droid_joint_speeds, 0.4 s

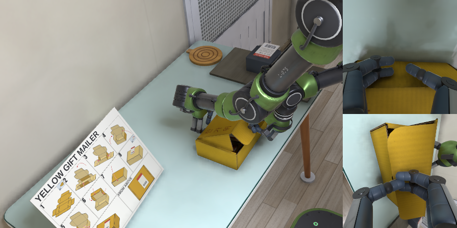R joints -54 -13 104 -5 -88 54, 363 17 123, 72 1 -70, 70 1 72, 0, tips 0 0 125, 12 2 129, -12 2 129. L joints -13 25 46 49 -68 86, 569 16 47, -3 -9 -100, 2 -100 9, 20, tips 0 19 129, 12 -18 131, -12 -18 130. Torso joints 735. Base. Camera -109 933 1114, 51 -56 -65, -81 -57 -14

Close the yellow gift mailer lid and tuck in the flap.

[0.10, 0.06, -0.10, 0.01, 0.05, -0.09, 1.00, 0.000, -0.013, 0.012, 0.000, 0.011, 0.006, 0.000, 0.012, 0.006, 0.00, 0.00, 0.00, 0.00, 0.00, 0.00, 0.84, 0.000, 0.000, 0.000, 0.000, 0.000, 0.000, 0.000, 0.000, 0.000, 0.000, 0.000, 0.000, 0.000]
